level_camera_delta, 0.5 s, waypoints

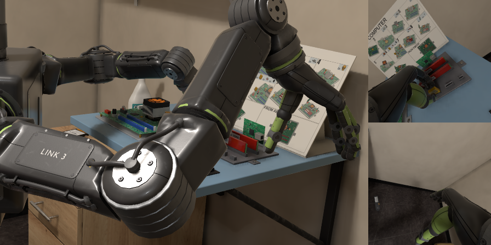R 208 260 789, 0 100 0, 99 0 13, 96, tips 15 -12 123, 21 106 124, 4 106 125, -13 107 122, -28 104 102. L 103 424 1346, 4 100 4, -79 6 -61, 17, tips 15 -31 125, 23 -63 125, 6 -63 125, -10 -40 66, -22 -39 60. Base. Camera 1253, 2 28 96, 100 -7 0

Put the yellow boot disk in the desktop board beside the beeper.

R500500500500500500500 L500506500500500500483t500490500i500510500m500510500r500500500l500500500 B500500500
